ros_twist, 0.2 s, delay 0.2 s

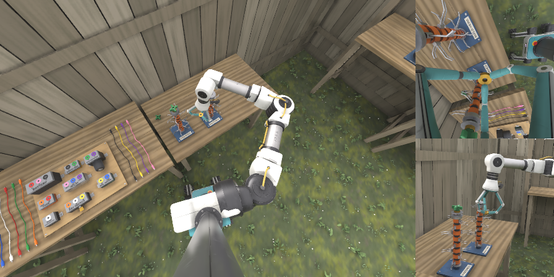R 538 -109 272, 7 10 -99, -79 61 0, 24, tips 0 -18 166, 16 9 166, -16 9 167. Base. Camera 49 -22 1164, 35 -9 -93, -27 -96 0

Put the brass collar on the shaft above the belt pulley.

twist: {linear: {x: 0.174, y: -0.113, z: 0.073}, angular: {x: 0.00, y: 0.00, z: 0.00}}
gripper: {position: 0.009}
thumb: {thumb_x: 0.000, thumb_y: -0.013, thumb_z: 0.007}
index: {index_x: 0.006, index_y: 0.003, index_z: 0.001}
middle: {middle_x: -0.003, middle_y: 0.007, middle_z: 0.005}
cmd_vel: {linear: {x: 0.000, y: 0.000}, angular: {z: 0.00}}
